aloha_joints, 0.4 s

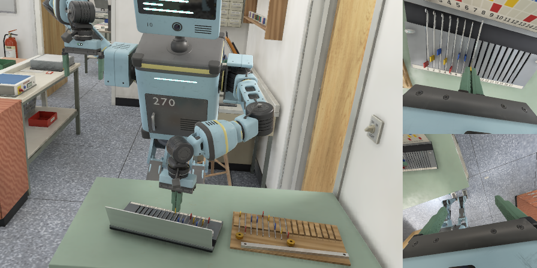R joints 19 134 33 117 137 -86 42, 365 -293 1171, 0 0 -100, 0 -100 0, 110. L joints 107 19 -98 77 -97 78 51, 559 87 805, 0 0 -100, -16 -99 0, 2. Torso joints 408. Base. Camera 1640 227 1477, -93 -7 -35, -10 99 8
[1.866, 0.325, -1.706, 1.347, -1.690, 1.356, 0.890, 0.01, 0.329, 2.332, 0.572, 2.042, 2.397, -1.505, 0.724, 1.00, 0.408, 0.000, 0.000, 0.000]

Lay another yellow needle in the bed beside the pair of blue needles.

[1.843, 0.338, -1.722, 1.374, -1.754, 1.296, 0.923, 0.00, 0.329, 2.332, 0.572, 2.041, 2.397, -1.505, 0.724, 1.00, 0.408, 0.000, 0.000, 0.000]
